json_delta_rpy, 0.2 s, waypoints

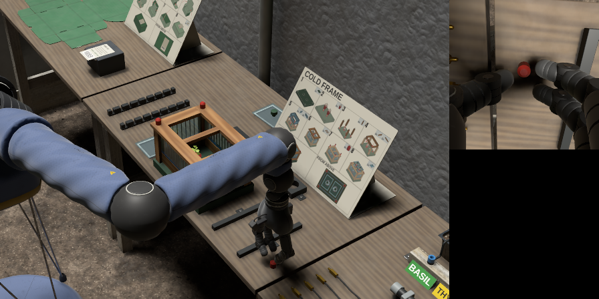R 598 -705 835, -1 0 -100, -1 100 0, 22, tips 0 -23 177, 15 21 178, -15 21 178. Base. Camera -245 -1785 2237, 43 67 -61, 84 -54 -1

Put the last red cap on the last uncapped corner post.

{"arm": {"position": {"x": 0.2, "y": -0.4, "z": -3.8}, "rotation": {"roll": -0.3, "pitch": -0.1, "yaw": 0.0}, "thumb": {"thumb_x": 0.0, "thumb_y": 0.3, "thumb_z": -0.1}, "index": {"index_x": 0.0, "index_y": 0.1, "index_z": 0.0}, "middle": {"middle_x": 0.0, "middle_y": 0.1, "middle_z": 0.0}}}
